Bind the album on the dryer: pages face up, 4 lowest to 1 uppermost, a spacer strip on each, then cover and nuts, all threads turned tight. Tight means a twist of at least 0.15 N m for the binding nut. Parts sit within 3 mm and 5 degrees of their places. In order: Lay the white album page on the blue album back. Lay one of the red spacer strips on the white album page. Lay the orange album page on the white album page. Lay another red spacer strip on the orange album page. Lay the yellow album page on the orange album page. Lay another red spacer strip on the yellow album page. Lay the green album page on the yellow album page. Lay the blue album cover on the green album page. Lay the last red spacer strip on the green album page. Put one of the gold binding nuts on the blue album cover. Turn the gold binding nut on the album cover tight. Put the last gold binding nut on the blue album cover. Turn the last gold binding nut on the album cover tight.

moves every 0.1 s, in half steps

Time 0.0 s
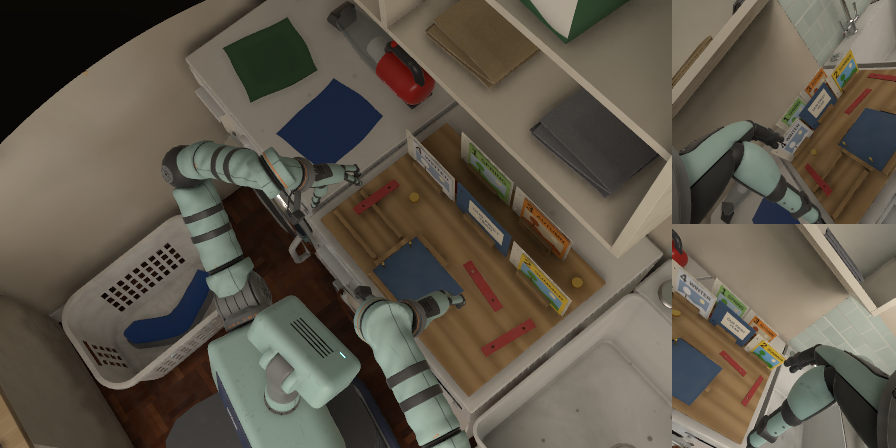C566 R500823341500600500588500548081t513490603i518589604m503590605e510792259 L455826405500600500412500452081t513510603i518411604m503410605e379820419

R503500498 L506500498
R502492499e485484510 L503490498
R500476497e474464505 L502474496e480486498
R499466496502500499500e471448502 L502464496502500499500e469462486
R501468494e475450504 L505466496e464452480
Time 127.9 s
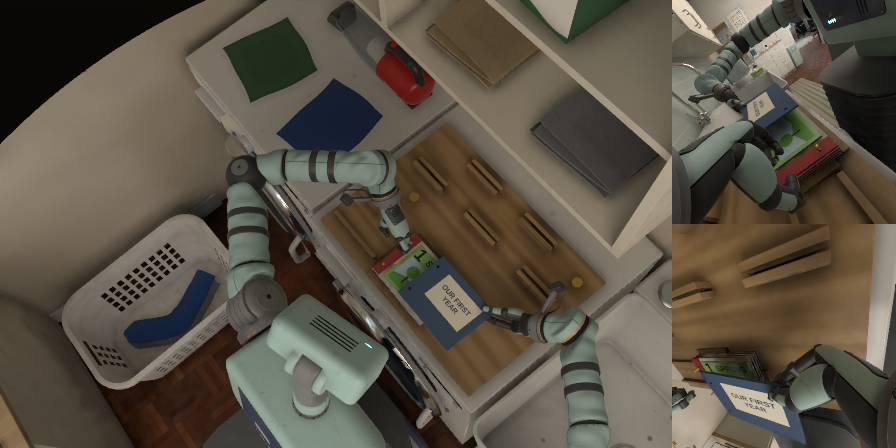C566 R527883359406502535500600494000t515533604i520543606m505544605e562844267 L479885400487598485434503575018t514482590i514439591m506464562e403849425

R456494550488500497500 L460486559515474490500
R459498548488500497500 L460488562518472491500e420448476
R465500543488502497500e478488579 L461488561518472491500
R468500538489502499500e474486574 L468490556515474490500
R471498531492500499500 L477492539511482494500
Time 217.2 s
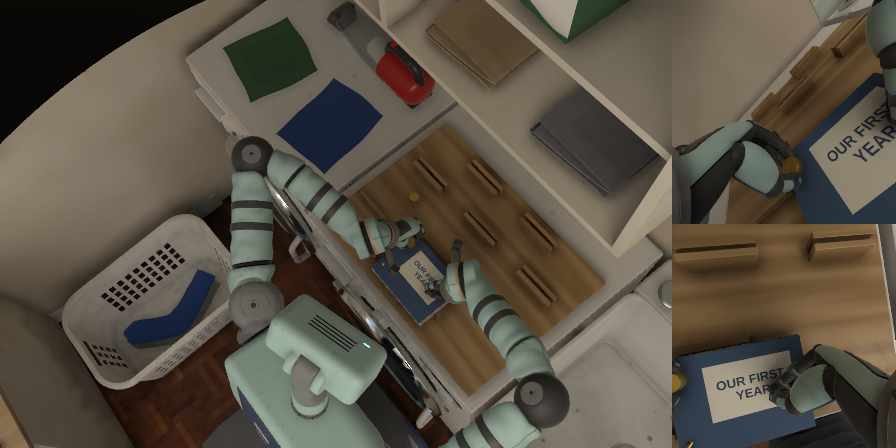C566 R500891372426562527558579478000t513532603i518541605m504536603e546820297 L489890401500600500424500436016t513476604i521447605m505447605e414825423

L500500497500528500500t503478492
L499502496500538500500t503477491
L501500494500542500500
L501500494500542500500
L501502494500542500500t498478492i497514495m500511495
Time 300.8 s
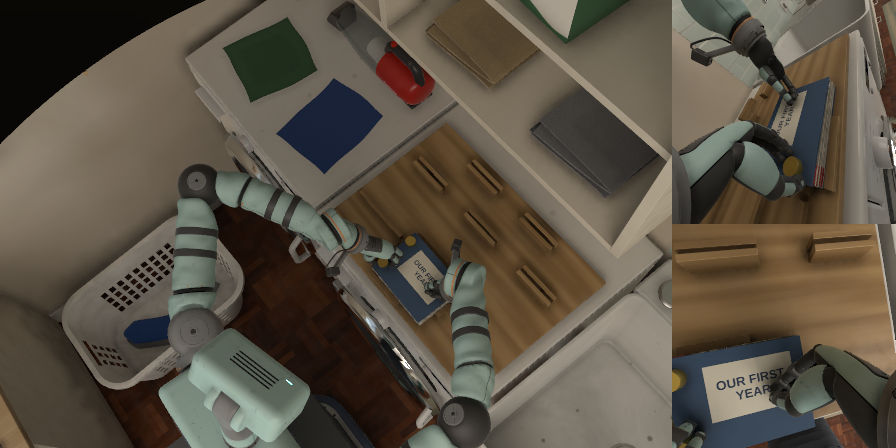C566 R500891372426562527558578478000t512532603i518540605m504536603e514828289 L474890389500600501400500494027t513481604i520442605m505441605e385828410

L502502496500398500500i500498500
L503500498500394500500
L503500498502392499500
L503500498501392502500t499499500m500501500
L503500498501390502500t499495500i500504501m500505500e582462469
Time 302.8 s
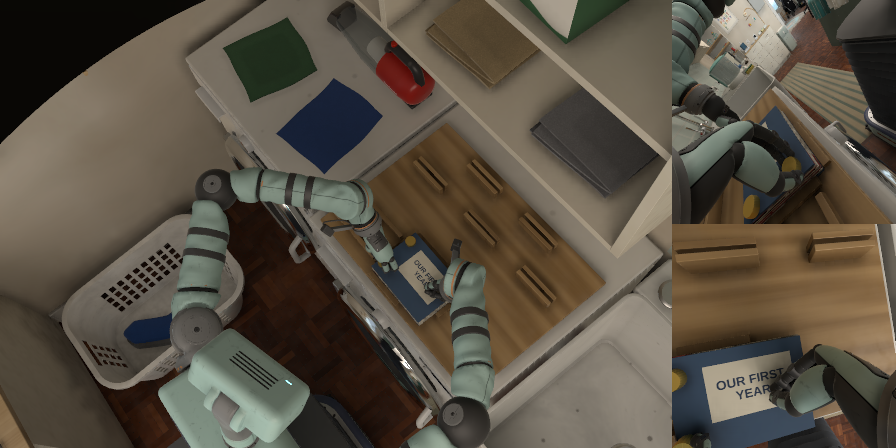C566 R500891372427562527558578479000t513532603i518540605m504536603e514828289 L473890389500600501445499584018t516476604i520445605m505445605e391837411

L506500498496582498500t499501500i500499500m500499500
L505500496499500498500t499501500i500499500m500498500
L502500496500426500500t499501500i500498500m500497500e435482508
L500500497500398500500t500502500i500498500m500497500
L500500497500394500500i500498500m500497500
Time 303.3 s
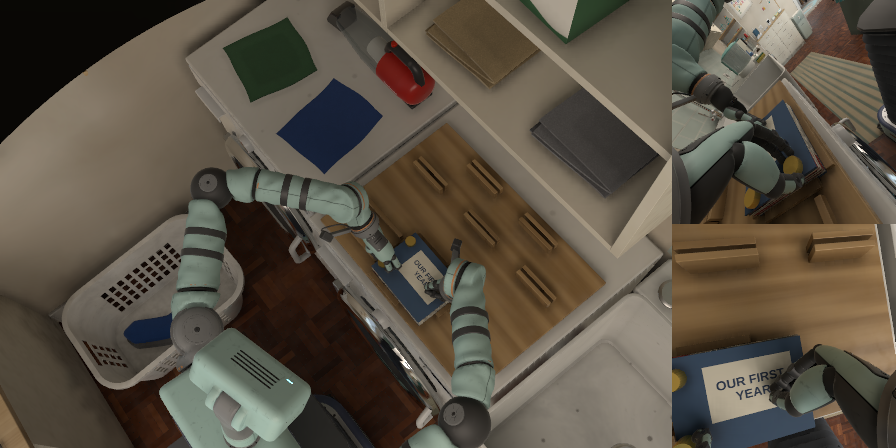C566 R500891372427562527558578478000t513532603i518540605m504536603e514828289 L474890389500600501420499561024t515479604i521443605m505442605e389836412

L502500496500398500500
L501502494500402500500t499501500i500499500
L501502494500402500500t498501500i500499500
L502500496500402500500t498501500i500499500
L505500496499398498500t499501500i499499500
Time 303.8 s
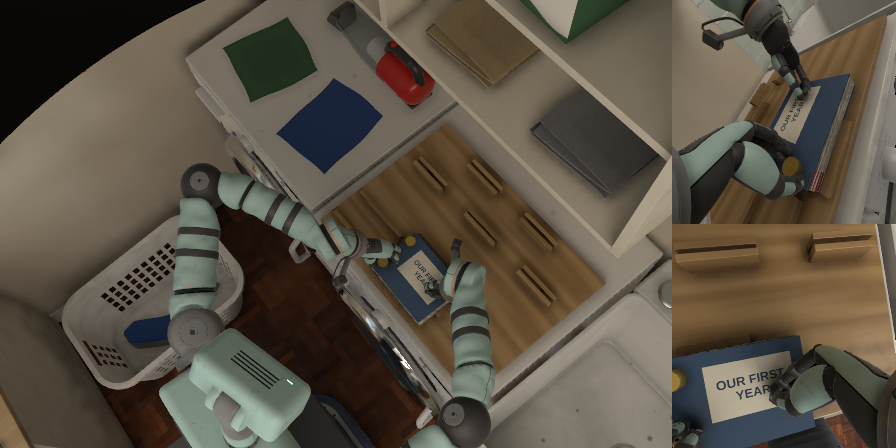C566 R500891372427562527558578478000t513532603i518540605m504536603e514828289 L474890389499600500404499472027t513480604i521441605m505440605e387827410

L503500498502392499500t499501500
L503500498503390500500i500499500e567476485
L503500498501392502500t499498500i500501500m501502500
L503500498501392502500t500495500i500504500m501505500
L502504496501396502500m500505500
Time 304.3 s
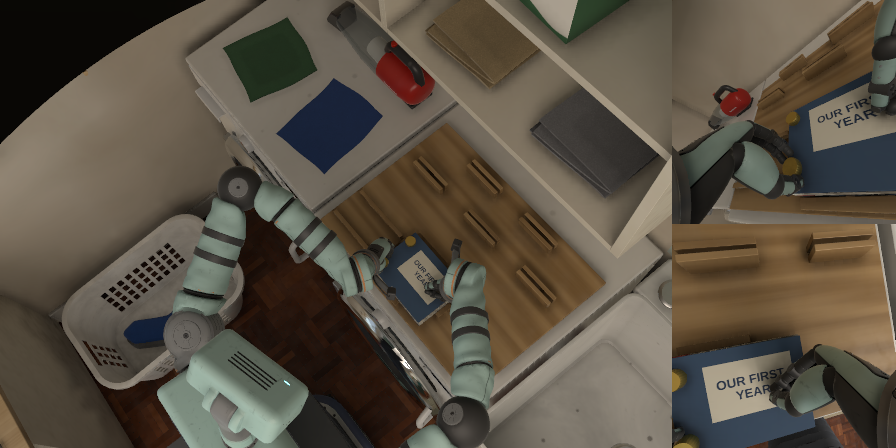C566 R500891372426562527558578479000t513532603i518540605m504536603e513828290 L474890389500600500473500404023t513478604i520443605m506443605e409820403

L503502498501464502500t500499500i500499500m500501500
L503500498501550502500t500495499i500501500m500502499
L499500498501596502500t501489497i500504499m500505498e396548552
L497502500500606500500t501485495i499507498m500507497
L499502498500608500500t500487496
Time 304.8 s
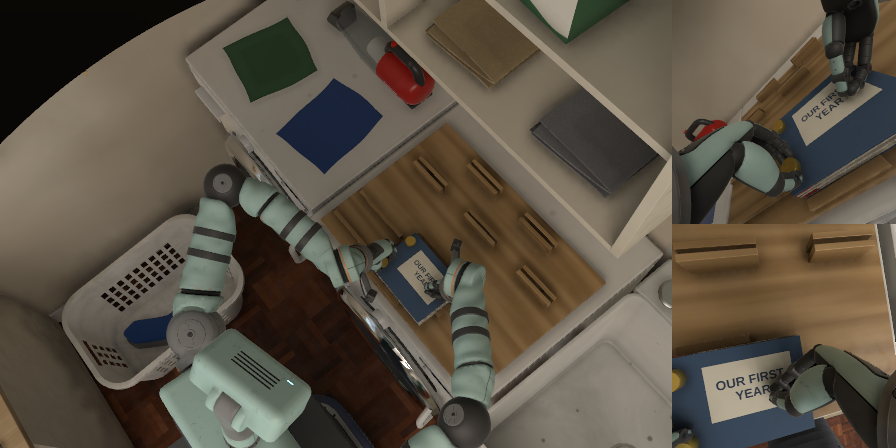C566 R500891372427562527558578478000t513532603i518540605m504536603e514828289 L474890389499600500425500433017t515475604i520446604m506445605e400824408

L502500499500608500500t498487496m499507498e389526521
L502502499500606500500
L502500499500602500500
L503500500499598498500m500507498
L504502502499598498500e481540508
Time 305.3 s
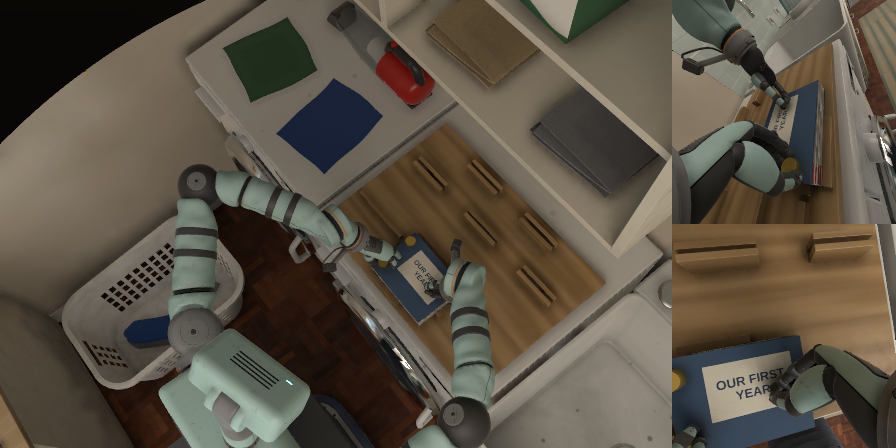C566 R500891372427562527558578479000t513532603i518540605m504536603e514828289 L473890389499600501403499524017t515475604i519446604m505445605e385829410

L504500502499600498500
L506500501497604500500t496487496
L507500499497608500500t497493499i500502500m500504499
L506500498497608500500t500499500i500501500m500501500
L506500498497588500500t500501500i500499500m500499500
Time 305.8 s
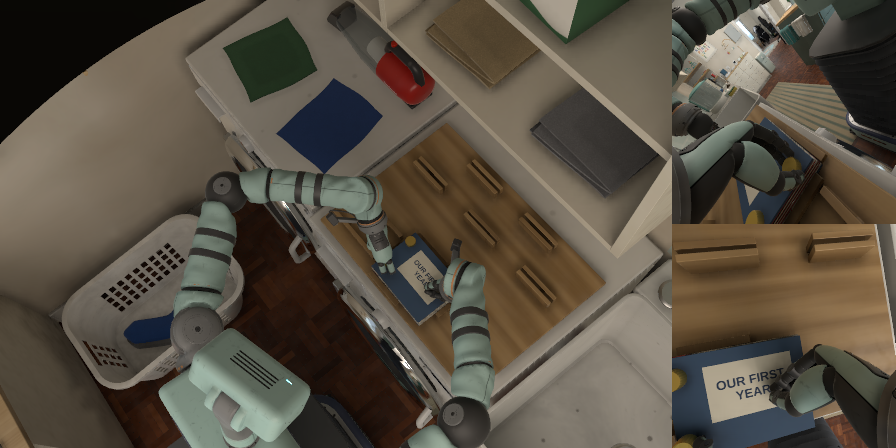C566 R500891372427562527558578478000t513532603i518540605m504536603e514828289 L473890389501600501465500594019t517476604i520445605m505445605e396840411

L506500498497546500500t499501500i500499500m500498500
Lt499502500i500498500m500497500
Li500498500
Lt499501499
Li499500500
L502502496500480500500i500501500
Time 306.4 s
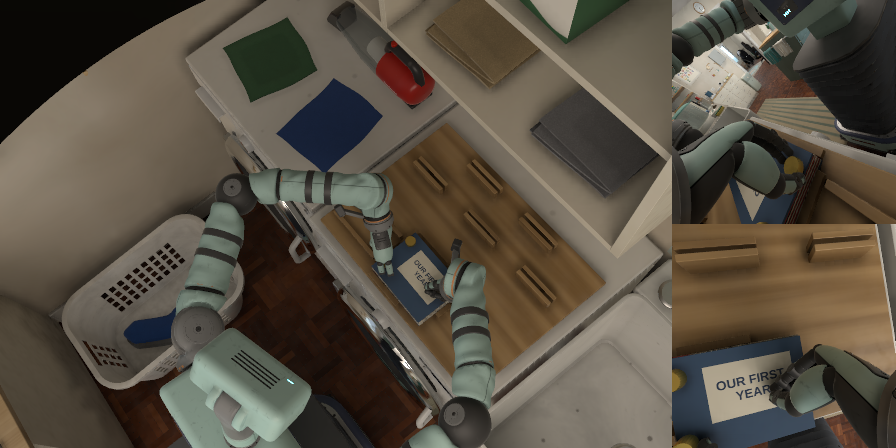C566 R500891372427562527558578478000t513532603i518540605m504536603e514828289 L474890389501600500477500597024t516479604i520442605m505442605e401842410

L502502496500436500500e439488510
L500500497500404500500
L499500498500394500500t501499500
L500502497500394500500
L502502496500398500500t499501501i500499500m500499500
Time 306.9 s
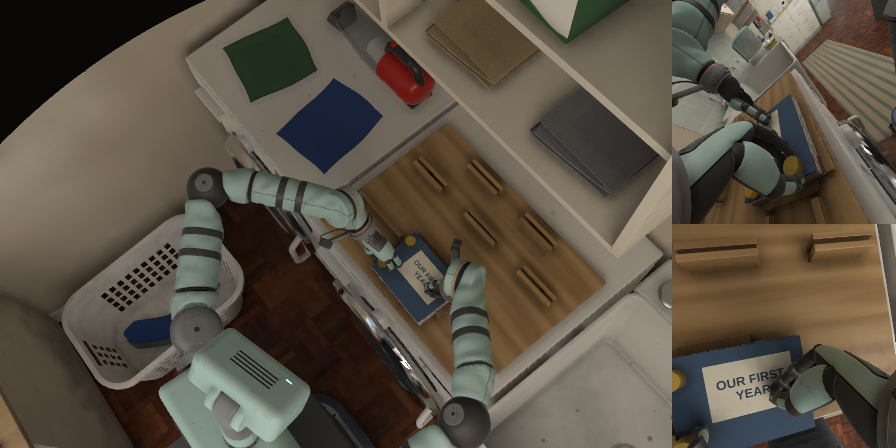C566 R500891372427562527558578478000t513532603i518540605m504536603e514828289 L474890389500600501413500549024t516479604i520443605m505442605e386834411

L501500494500402500500
L501500494500402500500t499501500
L501502494500400500500t499501500i500499500m500499500
L502502496500398500500t499501500i500498501
L505500496502394499500e552482492
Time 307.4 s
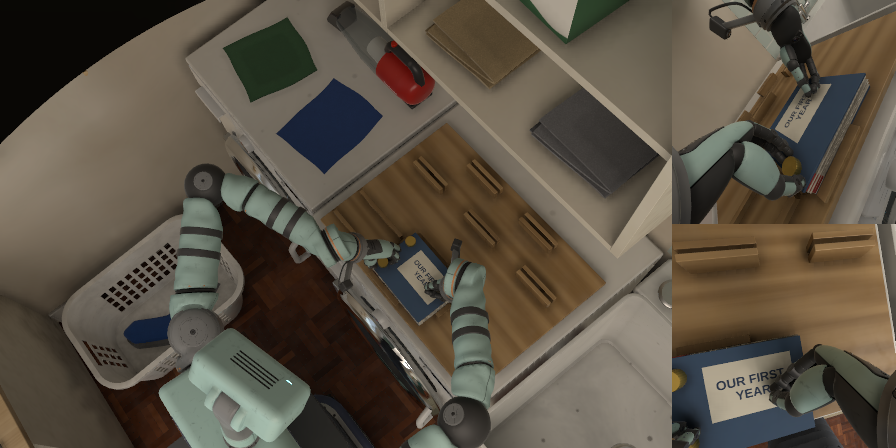C566 R500891372427562527558578478000t513532603i518540605m504536603e514828289 L474890389499600500409499459027t514481604i520441605m505440606e390828410

L503500498502390499500t499501500
L503500498501390502500t499497500i500503500m501503500
L503500498501392502500t499498500i500502500m501502500
L502500496501406502500t500493499i500504499m500504499
L500500497501482502500t500497500i500503500m500504500
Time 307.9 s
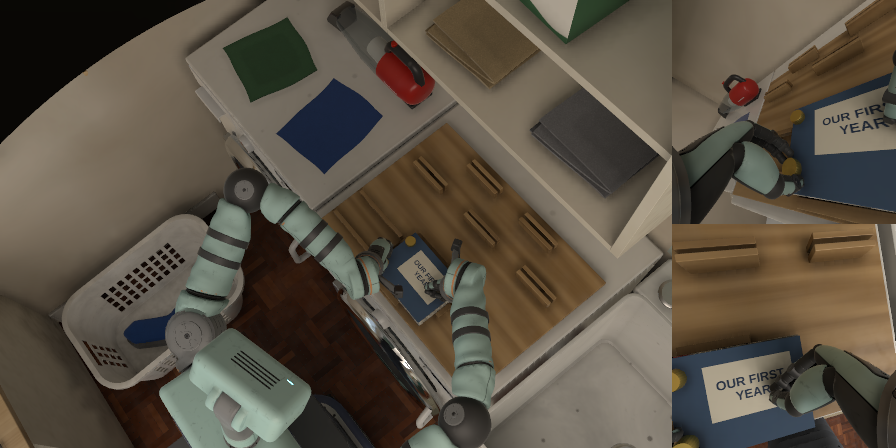C566 R500891372426562527558578478000t513532603i518540605m504536603e514828289 L474890389500600500484500401023t513478604i520443605m506442605e414818401

L500502497501564502500t500496499i500503499m500503499
Re486512521 L499502498500600500500t500492498i499504499m500505498e390548551
L499500498500608500500t501487496i499506498m500507497
L500500497500608500500t500487496m500506498
L502500499500608500500t499487496i499506499
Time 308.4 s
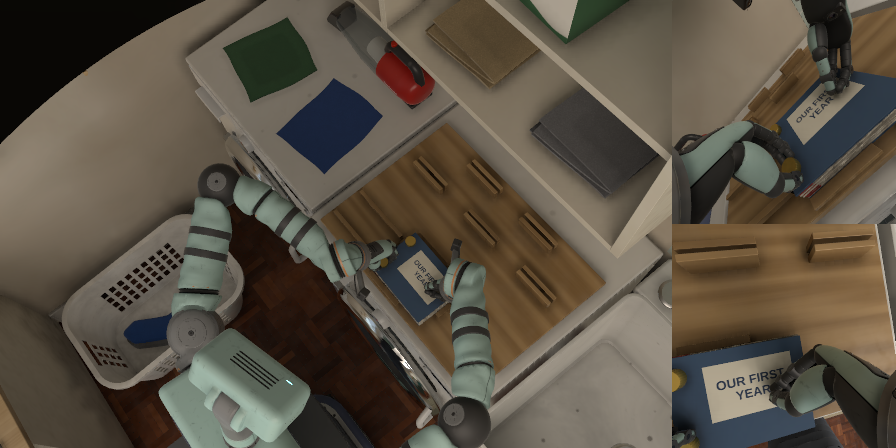C566 R500891372427562527558578478000t513532603i518540605m504536603e514828289 L474890389499600500417500445018t515476604i520446604m506445605e394827410

L502502499500606500500
L502500499499600498500m499506498
L503500500499598498500t498488497
L504500502499598498500
L504500502499600498500
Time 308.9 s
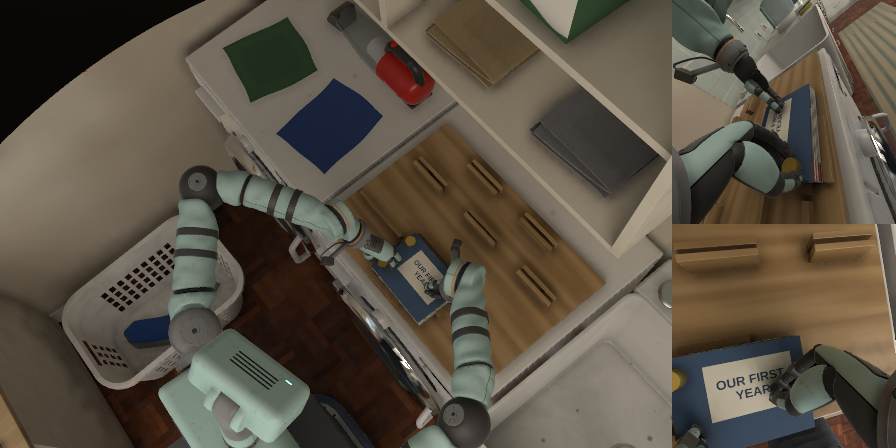C566 R500891372427562527558578479000t513532603i518540605m504536603e514828289 L473890389499600501407499537017t515476604i520446605m505445605e385832411

L506500501499604498500
L506500498497608500500t498495498i500503499m500503499
L506500498497608500500t499500500i500501500m500499500e565534495
L506500498497552500500t499501500i500499500
L505500496499464498500t499501500i500498500m500498500
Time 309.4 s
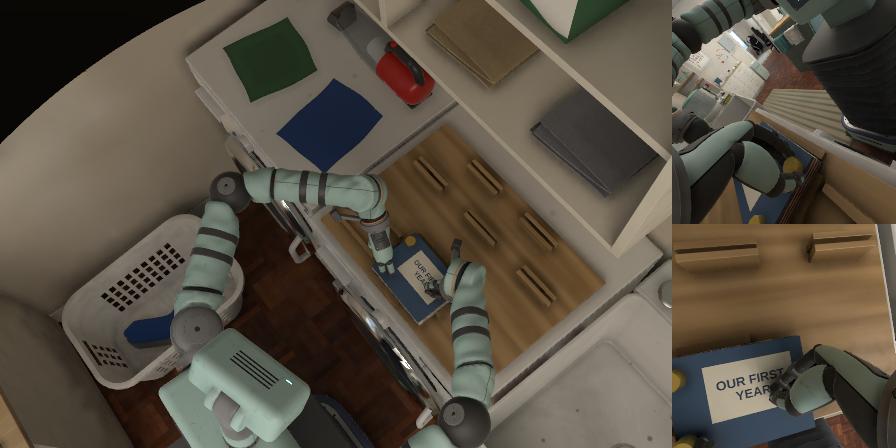C566 R500891372426562527558578478000t513532603i518540605m504536603e514828289 L474890389500600500464500593021t515478604i520445606m505444605e398840411

L500500497500410500500t499501500i499498500m500497500
L499500498500394500500t500502500i499497500m500497500
L500500497500396500500i500498500
L502500496500400500500t500501500i500498500e459456494
L503502495500402500500t499501500m500499500
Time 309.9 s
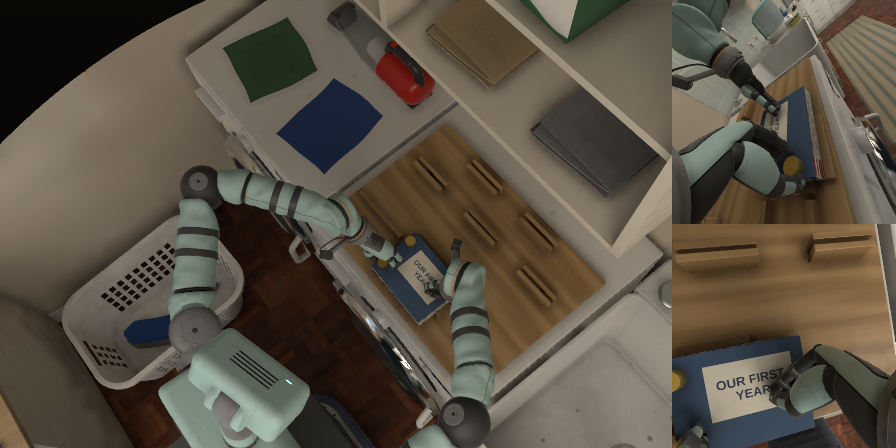C566 R500891372427562527558578478000t513532603i518540605m504536603e514828289 L474890389500600501404499528026t515480604i520442605m505441605e385830411

L502502493500402500500i500498500
L502500496500400500500t498501500m501499500
L503500498502396499500
L503500498502392499500t499501500
L503500498500392500500
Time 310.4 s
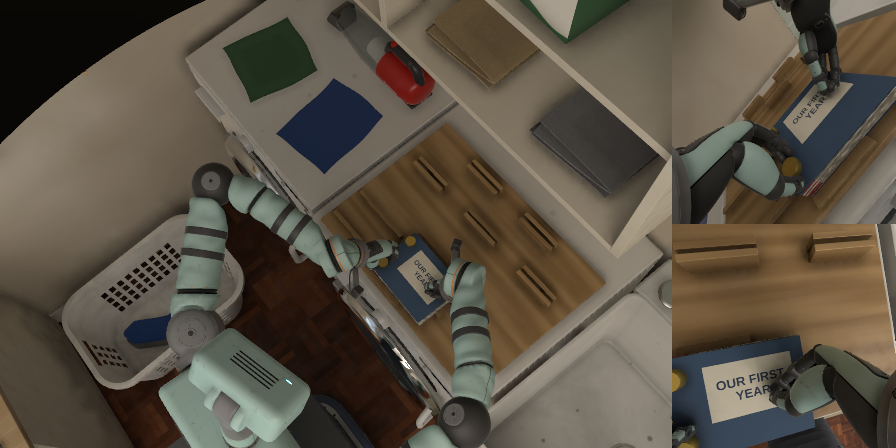C566 R500891372427562527558578478000t513532603i518540605m504536603e514828289 L474890389500600500422500437028t513481604i520440605m506440605e396825409

L503500498501392502500t500496500i500504500m500503500e579468474
L503502498502390503500t500495500i500505500m500504500
L503500498504418502500i500505500m500504500
L502500496501500502500i500502500m500501500
L500502497498572501500t501493498i500503499m500502499
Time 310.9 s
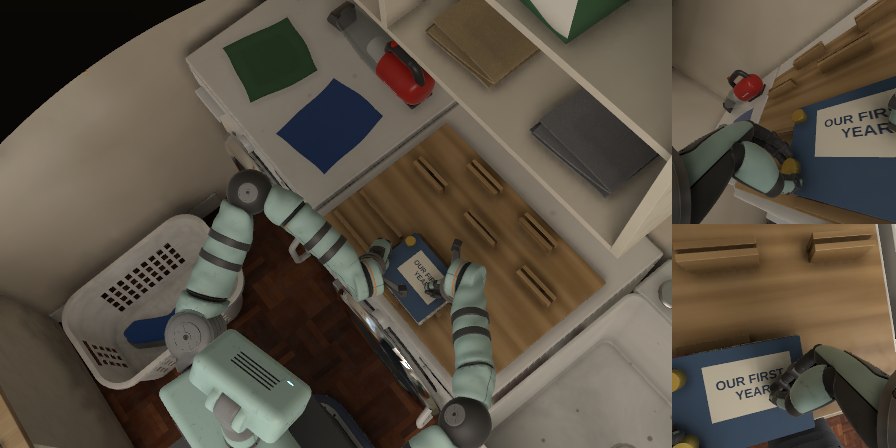C566 R500891372426562527558579479000t513532603i518540605m504536603e514828290 L474890389500600500477500403021t513477605i520445606m506443605e413818401

L497502500500602500500t501488497i500505498m500505498
L499500498502608499500t501487496i499506498m500506498
L502500499502610499500t499488496
L502500499500608500500t498487496i499506498m499506498
L500500500500604500500e422508508
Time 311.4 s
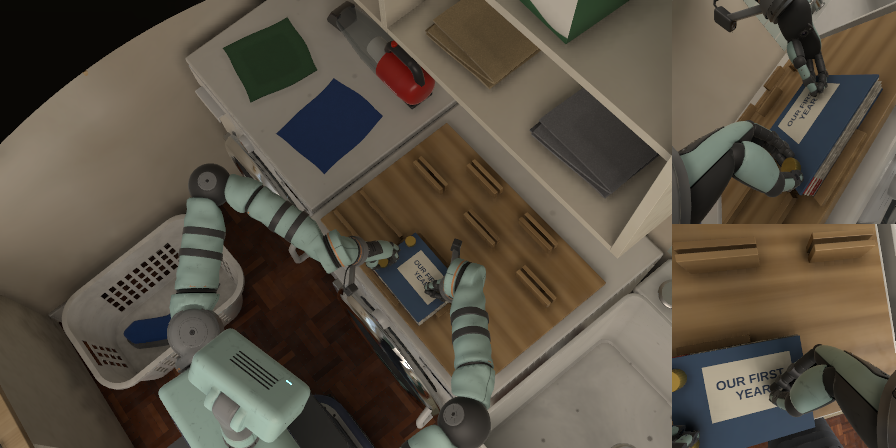C566 R500891372427562527558578479000t513532603i518540605m504536603e514828289 L474890388499600500406499467017t515475604i519446605m505444604e389828410

L501502502500600500500
L504500502499598498500i499505499e471526505
L504500502499598498500e489546509
L506500501499602498500
L506500501497606500500t496490497
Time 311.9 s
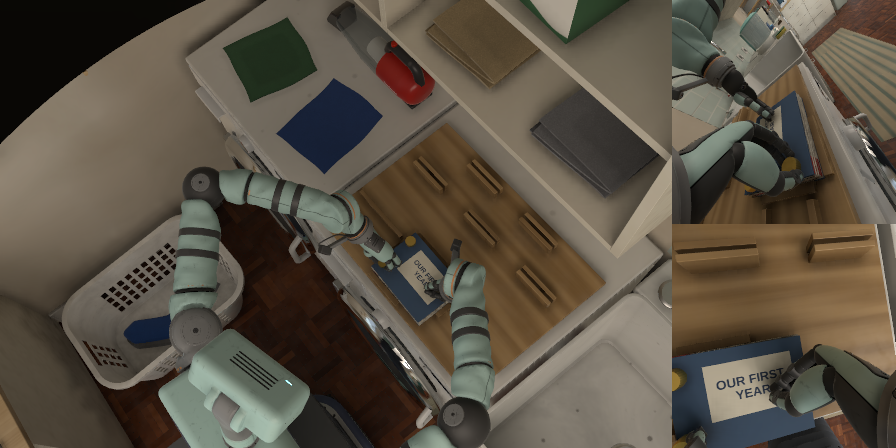C566 R500891372427562527558578479000t513532603i518540605m504536603e514828289 L473890389499600502418499557017t516475604i520446605m505445604e387834411

L506500498497608500500t498496499i500502500m500502500
L506500498497606500500t500501500i500499500m500499500
L506500498497574500500t500501500
L505500496499530498500t499501500i500498500m500498500
Lt499501500i500498500m500497500
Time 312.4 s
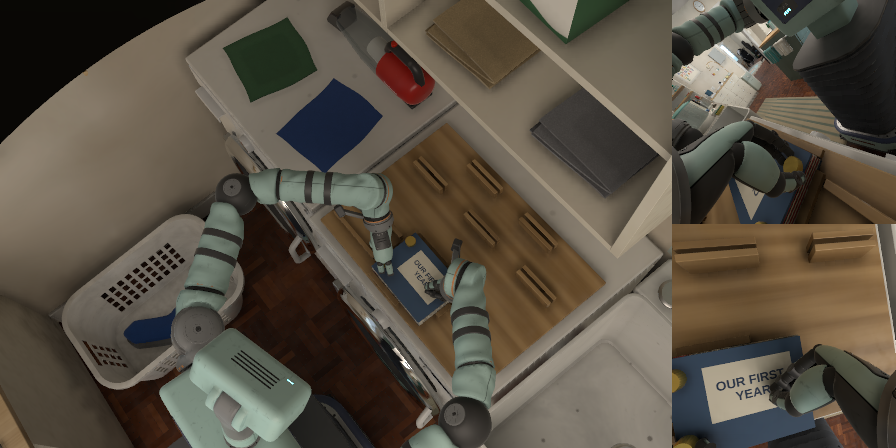C566 R500891372427562527558578478000t513532603i518540605m504536603e514828289 L474890389501600500477500597022t516478604i520444605m505443605e401842410

L502500496t499501500i500498500
Lm500499500
L502500496500498500500
L500500497500464500500t499500499
L499502498500420500500e425484511
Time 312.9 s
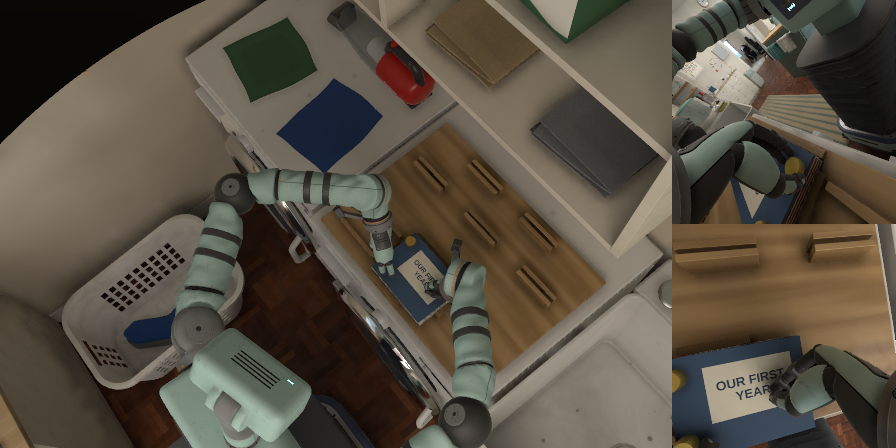C566 R500891372426562527558578478000t513532603i518540605m504536603e514828289 L474890389501600500466500594025t515480604i520442605m505441605e398841411

L499502498500398500500
L499500498500392500500
L500500497500394500500t499501500i500499500
L502502496500400500500t499502501m500499501
L502502493500404500500t498502501i500498500
